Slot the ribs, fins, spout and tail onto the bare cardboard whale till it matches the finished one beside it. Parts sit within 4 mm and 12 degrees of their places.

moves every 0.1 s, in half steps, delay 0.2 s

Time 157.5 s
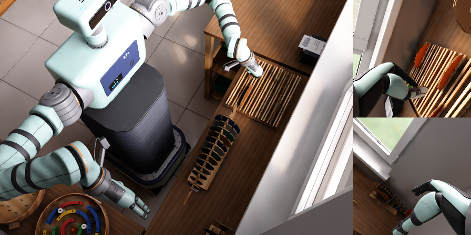C565 R457703290500600500582500443080t513490603i518589604m503590605e370690299 L555798431510594532421488560000t513467605i514454605m505463559e517754503

L448456422497530499500
L447456420497530499500
L447458420497530499500e525512430
L447460420498532501500e522512425
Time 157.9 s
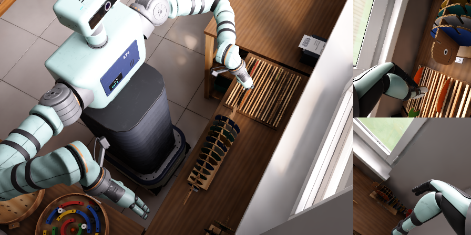C565 R457703290500600500582500443080t513490603i518589604m503590605e370690299 L544789413517595527437489577000t513467605i514454605m505463559e523756491

L446470418498532501500
L445482416497534499500
L444490415497534499500
L444496415497534499500
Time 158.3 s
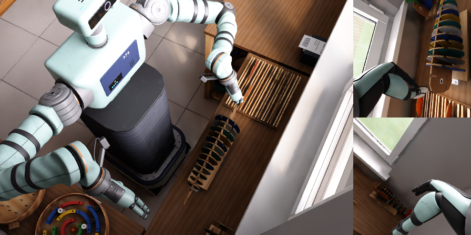C565 R457703290500600500582500443080t513490603i518589604m503590605e370690299 L533782394524595522458490590000t513467605i514454605m505463559e528759473

L444502415497534499500
L445506416496534500500e484526424
L445508416496534500500
L445510416497532499500
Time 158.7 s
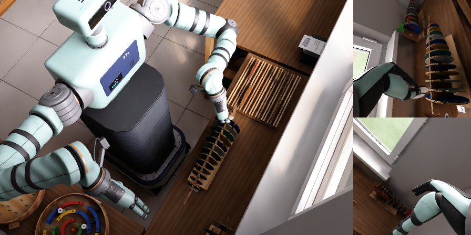C565 R457704290500600500582500443080t513490603i518589604m503590605e370690299 L521782374529595514482491598000t513467605i514454605m505463559e527762455

L445512416497532499500
L445512416496534500500
L448512417496534500500t502496499m500500499
L448512417496534500500
